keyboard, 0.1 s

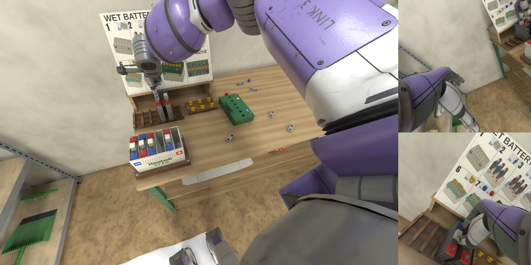R -188 366 491, 0 100 0, -30 0 96, 11, tips 15 29 124, 15 66 125, 7 43 74, -10 40 66. L -480 275 -13, 0 100 0, 46 0 -89, 96, tips 15 12 123, 21 -106 124, 4 -106 125, -13 -107 122. Base. Head -27 53. Camera 1370, 0 80 60, 100 0 0

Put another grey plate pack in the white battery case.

R> f6 x1
